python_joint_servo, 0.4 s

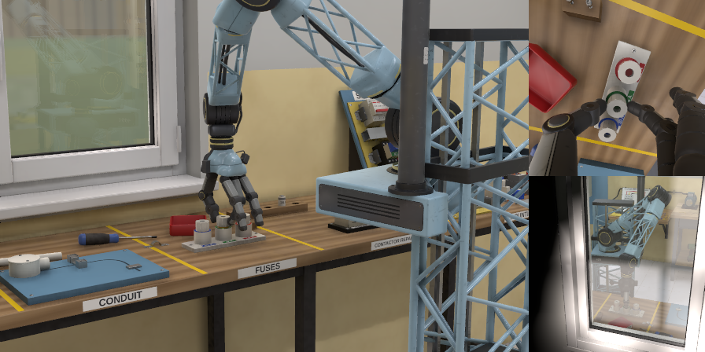R joints -71 47 -60 126 62 46 143, 531 200 73, -1 0 -100, -99 -11 1, 33, tips 0 -29 176, 30 96 176, 0 27 178, -30 95 176. Torso joints 472. Camera -1004 1473 547, 72 -67 -18, -68 -73 0
arm.servo_j([-1.242, 0.823, -1.052, 2.199, 1.075, 0.810, 2.490])
arm.gripper.move(0.033)
arm.move_thumb(0.000, -0.029, 0.176)
arm.move_index(0.030, 0.096, 0.176)
arm.move_middle(0.000, 0.027, 0.178)
arm.move_ring(-0.030, 0.095, 0.176)
torso.move(0.472)

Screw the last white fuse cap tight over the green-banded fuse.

arm.servo_j([-1.242, 0.823, -1.051, 2.199, 1.075, 0.810, 2.488])
arm.gripper.move(0.042)
arm.move_thumb(0.000, -0.033, 0.176)
arm.move_index(0.030, 0.117, 0.163)
arm.move_middle(0.000, 0.031, 0.178)
arm.move_ring(-0.030, 0.119, 0.161)
